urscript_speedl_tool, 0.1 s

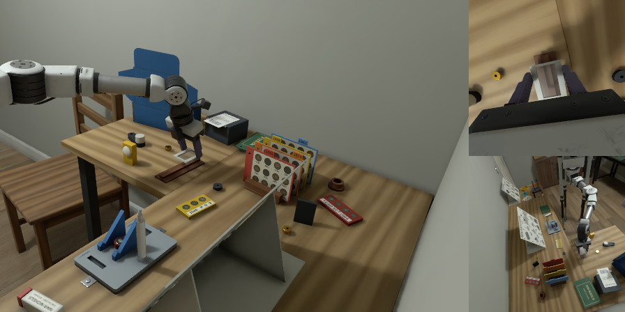R -89 551 1030, 20 95 25, 78 0 -63, 57. Base. Camera 606, 4 48 88, 100 -9 0

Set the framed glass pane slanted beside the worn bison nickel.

speedl(in_tool([0.004, 0.004, -0.014, 0.00, 0.00, 0.00]), a=5)
rq_move(146)
set_base([0.000, 0.000, 0.00])
